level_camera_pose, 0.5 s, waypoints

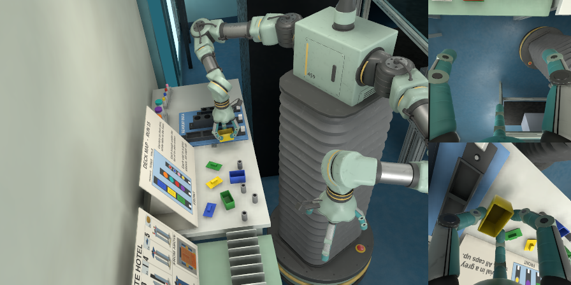R -62 1049 1191, 1 100 -2, 15 -3 -99, 41, tips 0 -32 147, 21 15 145, -22 15 145. L 218 866 570, 0 100 0, -58 0 82, 142, tips 0 82 147, 71 -41 147, -71 -41 147. Base. Camera 1136, -7 67 74, 99 11 0
R484762548501600498515497401041t500500500i500500500m500500500 L555716392500600500442500582142t500500500i500500500m500500500 B500500500

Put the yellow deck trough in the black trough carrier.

R467760565505599492508491401026t500511496i500492498m501491498 L554716393500600500442500582142
